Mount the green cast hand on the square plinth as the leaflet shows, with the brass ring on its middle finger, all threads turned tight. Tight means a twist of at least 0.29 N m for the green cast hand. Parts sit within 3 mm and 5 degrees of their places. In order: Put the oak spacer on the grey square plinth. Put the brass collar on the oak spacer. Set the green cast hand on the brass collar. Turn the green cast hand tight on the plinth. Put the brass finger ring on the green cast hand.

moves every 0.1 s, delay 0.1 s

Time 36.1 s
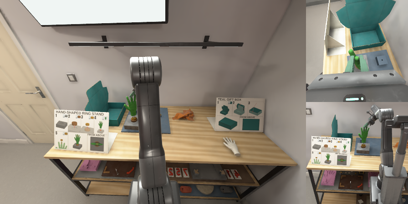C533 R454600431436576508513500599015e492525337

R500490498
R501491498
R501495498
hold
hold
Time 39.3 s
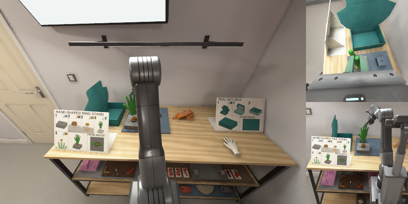C533 R453600430436577508512500599015e492525336

R502503498
R501503498
R501503499
hold
hold
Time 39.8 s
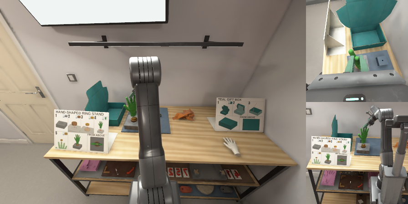C533 R453602430436577508512500599015e492525337

hold
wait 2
R501506498
R501513498
R501513499
R501507499
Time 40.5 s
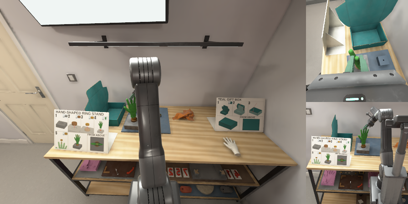C533 R453607430436577508512500599015e492526338

R501505498
R501504498
hold
R500499499500501500500
R500499500500507500500
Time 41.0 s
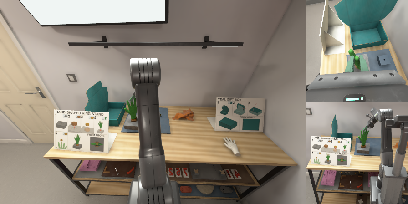C533 R453609430436576508513500599015e492527339

R500499500500513500500
R500499500500516500500
R500499500500516500500
R500499500500516500500
R500499500500517500500
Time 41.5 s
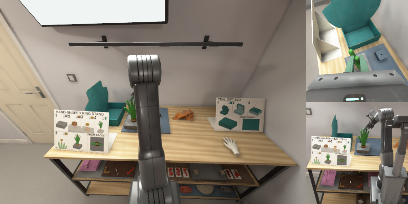C533 R453609431441576525539500592015e491523332

R500499500500517500500
R500499500500516500500
R500499500500516500500
R500499500500515500500
R500499500500509500500
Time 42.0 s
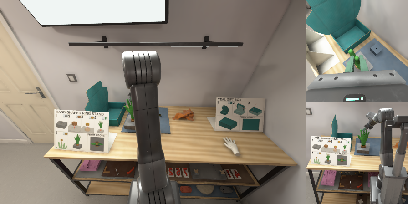C533 R453609431451576542565500576015e490520324

hold
hold
R499500500500500500512
hold
hold
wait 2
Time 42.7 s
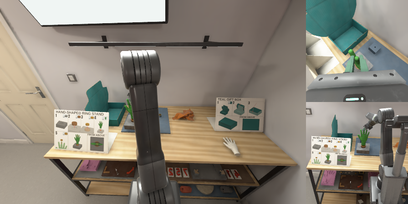C533 R453609431452576543567500574027e489520324

hold
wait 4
R502500499
hold
hold
hold
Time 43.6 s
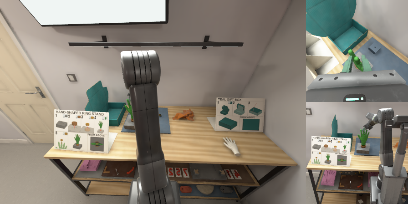C533 R454609431452576543567500574027e490520324

R500489498
R501479499499499499500
R502472500497494496500
R503473502494487492500
R502481500493477490500
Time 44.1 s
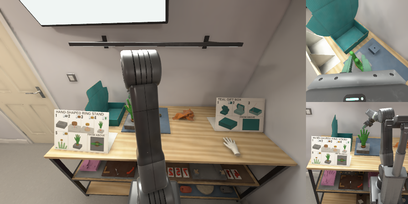C533 R454599432453581535559500580027e490519324

R500490496494469489500
R496494492496463490500
R494496489498459492500
R493498486499455493500
R492499485501453493500
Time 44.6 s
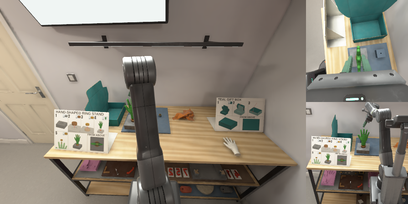C533 R452596427458591497493500600027e486526337

R492500485502452494500
R492500484502451495500
R492501485503450495500
R493501486504450496500
R495501488504451498500
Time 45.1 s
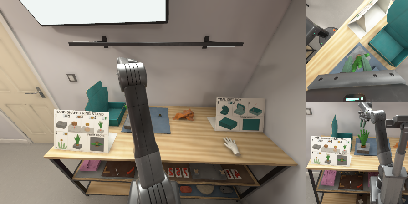C533 R448596420483595474416500554027e477533344

R497502491504451498500
R499502495505451499500
R499502497506450500500
R502503500506450501500
R504503503506451502500
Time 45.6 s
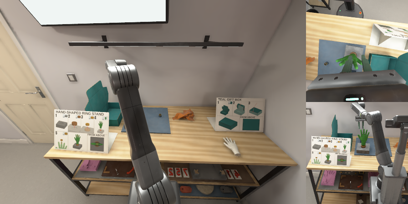C533 R447598418508598480407500464027e471533342

R506503506505451504500
R507503508505451505500
R508503511504451505500
R509503513503451506500
R511504515502451507500
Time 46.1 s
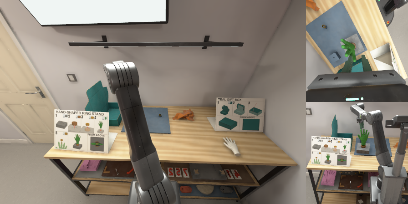C533 R450600424509600497472499404027e473530338

R513504515501454508500
R511503512501463506500
R508501509500474504500
R504500504500487502500
R502500501500496501500
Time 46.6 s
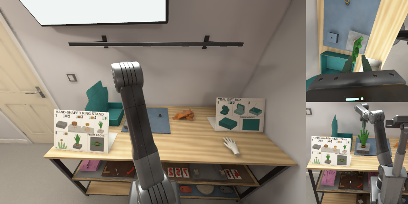C533 R454602430500600500530500405027e476531341

hold
hold
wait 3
R502513498
R502524498500500500473
R501518499
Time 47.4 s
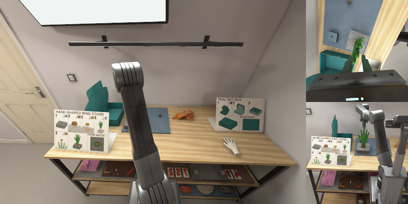C533 R455606430500600500531500405027e476531342

R501505499
hold
R501499498500504500500
R501499498500525500500
R501499498500547500500
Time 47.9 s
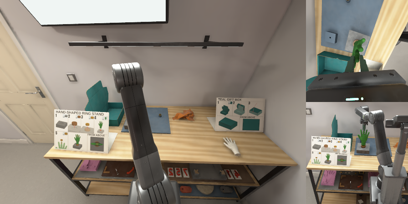C533 R455609430500600500524500403015e476531342

R501499499500556500500
R501499499500558500500
R501499499500558500500
R501499499500558500500
R501499499500558500500
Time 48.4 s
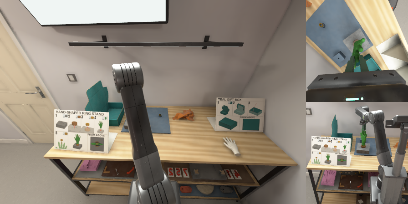C533 R455609430500600500427500431015e476531342

R501499499500558500500
R502499499500558500500
R502499499500559500500
R502499500500559500500
R502499499500558500500
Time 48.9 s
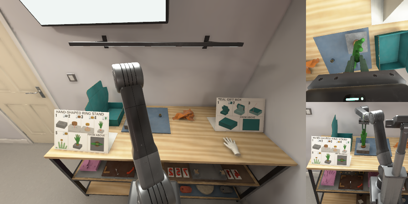C533 R455609430500600500406500534015e476531342

R502499499500558500500
R502499499500558499500
R503499499500558499500
R503499499500558500500
R503499499500559500500
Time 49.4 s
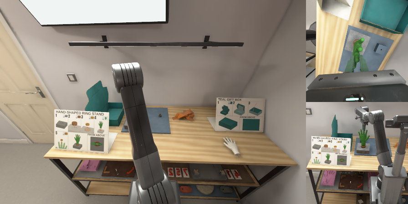C533 R455609430500600500487500599015e476531342

R503499499500559500500
R503499498500558500500
R502499498500554500511
R502499498500534500500
R502499498500512500500
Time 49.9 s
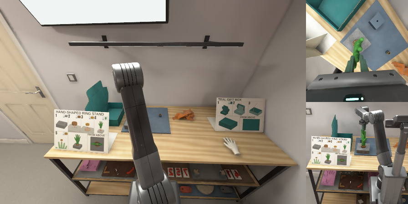C533 R455609430500600500579500561015e476531341

hold
hold
hold
hold
hold
hold
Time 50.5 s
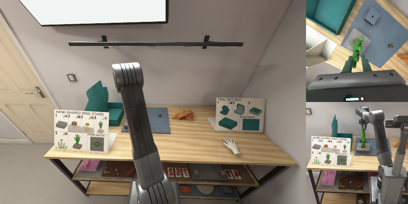C533 R455609430500600500581500558026e476531341

R501489499500476500500
R500480500500451499500
R500484499500443500500
R501494499500445500500
R502499499500445500500
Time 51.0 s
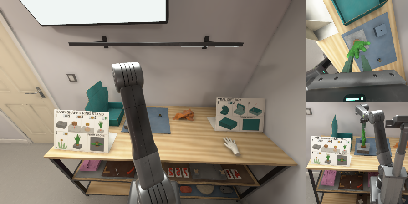C533 R455604430500600500518500598026e476531341

R501499499500445500500
R500499499500445500500
R501499499500445500500
R501500499500445500500
R501500499499445500500
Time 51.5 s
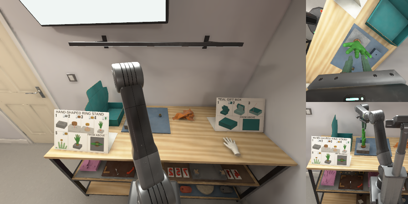C533 R455604430500600500424500565026e476531341

R501499499499445500500
R501499499500445500500
R501499498500445500500
R501499498500445500500
R501499499500445500500
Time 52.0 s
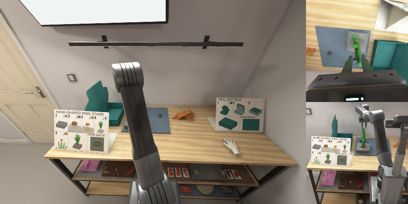C533 R455604430500600500405500468026e476531341

R501499499500445500500
R500499499500445500500
R500499499500445500500
R501499499500445500500
R501499499500445500500
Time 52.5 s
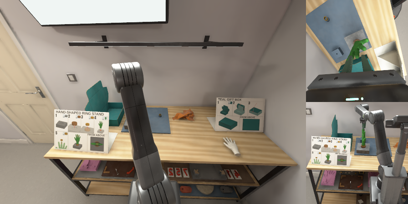C533 R454604430500600500479500402026e476531341

R501499499500445500500
R501499499500445500500
R501499499500445500500
R501499499500445500500
R501499499500445500500
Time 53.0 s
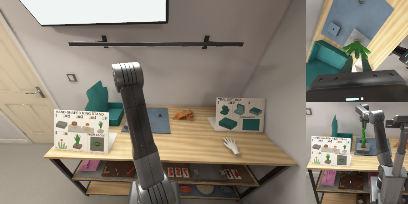C533 R455604430500600500574500432026e476531341

R501501498500444500500
R501510498500443500500
R501518499500446500474
R501514499500466500500
R501504499500488500500
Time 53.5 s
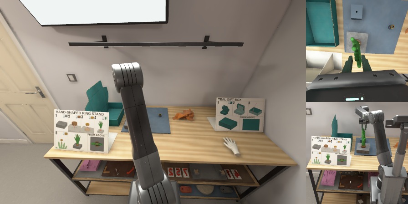C533 R454610430500600500598500518015e475532342

R501499498500498500500
R501499498500504500500
R501499498500523500500
R501499498500544500500
R501499498500554500500
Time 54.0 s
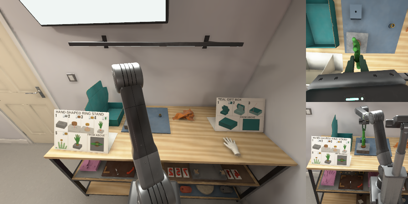C533 R454610430500600500599500486015e475532342

R501499499501556500500
R501499499501556500500
R501499499500555500500
R501499499500555500500
R501499499500555500500
